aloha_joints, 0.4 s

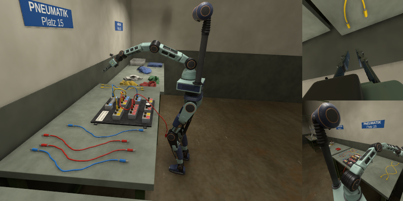R joints -22 63 -27 53 54 22 145, 893 160 1047, 75 15 -64, -21 98 -1, 28. Torso joints 416. Base. Camera -238 1595 1445, 35 -86 -38, -92 -39 4
[-0.383, 1.101, -0.477, 0.932, 0.940, 0.378, 2.529, 0.20, 0.416, 0.000, 0.000, 0.000]

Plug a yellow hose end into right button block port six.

[-0.303, 1.216, -0.299, 0.925, 1.002, 0.226, 2.348, 0.20, 0.416, 0.000, 0.000, 0.000]
